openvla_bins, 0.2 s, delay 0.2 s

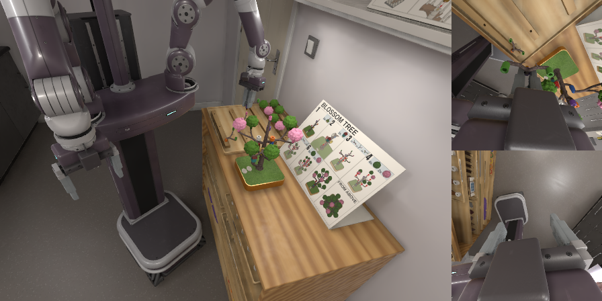R -309 74 553, -6 76 65, -71 42 -56, 94. L 92 -198 984, -16 83 53, 77 44 -46, 12. Base. Camera 701, 6 -76 -65

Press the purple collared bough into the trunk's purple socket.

128 128 128 128 128 128 255 144 141 97 128 112 115 0 128 128 128
